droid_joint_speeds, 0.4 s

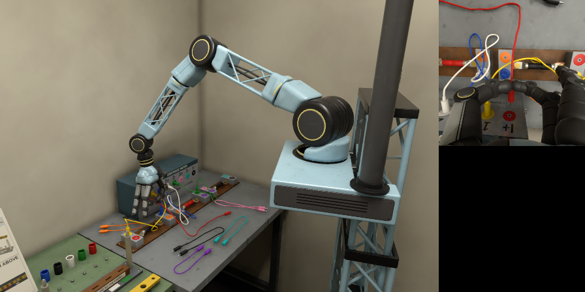R joints 29 66 21 86 -33 45 -63, 715 -191 108, -20 0 -98, 32 94 -7, 0, tips 0 -11 159, 30 96 176, 0 9 161, -30 104 173. Torso joints 737. Base. Camera 78 1042 832, 26 -91 -32, -96 -28 1

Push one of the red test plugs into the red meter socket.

[-0.01, 0.05, 0.00, -0.08, 0.01, 0.03, -0.02, 1.00, 0.000, 0.000, 0.000, 0.000, 0.000, 0.000, 0.000, 0.000, 0.000, 0.000, 0.000, 0.000, 0.000, 0.000, 0.000, 0.000]
